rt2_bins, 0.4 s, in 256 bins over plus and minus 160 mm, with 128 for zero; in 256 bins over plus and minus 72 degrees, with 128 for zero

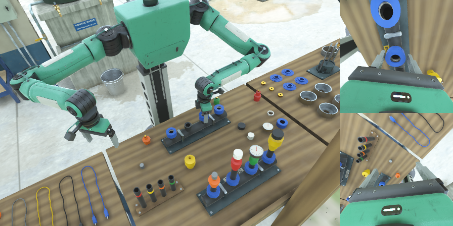R 489 -465 321, 0 0 -100, -71 -70 0, 110. L 433 47 103, -1 -1 -100, 94 -34 0, 63. Base. Camera 1093 -414 983, -64 26 -72, 48 87 -11

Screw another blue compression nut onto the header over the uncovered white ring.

0 128 128 128 128 128 128 1 127 128 129 128 128 144 145 128 128 128
